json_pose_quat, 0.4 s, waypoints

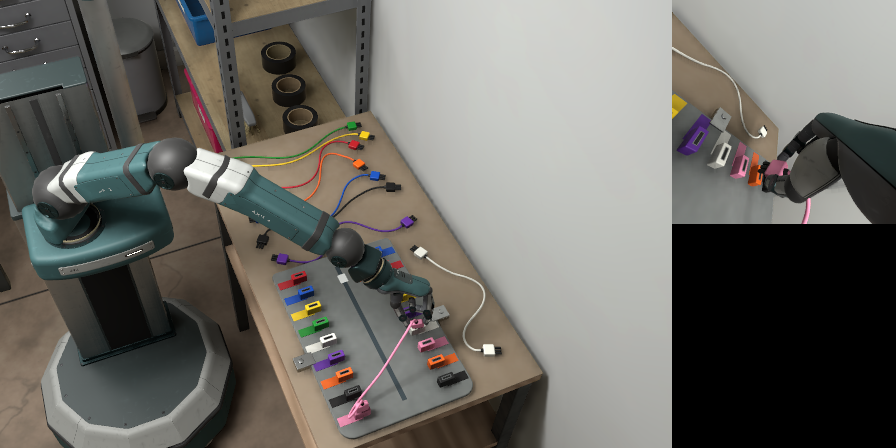R 558 605 114, 37 4 -93, 31 93 17, 11, tips 15 29 124, 15 64 125, 7 45 62. Base. Camera 1297 135 1434, -60 24 -76, 37 93 0
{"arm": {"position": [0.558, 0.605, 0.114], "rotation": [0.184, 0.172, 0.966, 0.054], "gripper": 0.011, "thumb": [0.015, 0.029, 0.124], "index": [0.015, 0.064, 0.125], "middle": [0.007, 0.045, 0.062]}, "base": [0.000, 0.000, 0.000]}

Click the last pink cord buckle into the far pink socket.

{"arm": {"position": [0.563, 0.622, 0.110], "rotation": [0.258, 0.053, 0.965, 0.003], "gripper": 0.000, "thumb": [0.016, 0.043, 0.120], "index": [0.017, 0.049, 0.120]}}
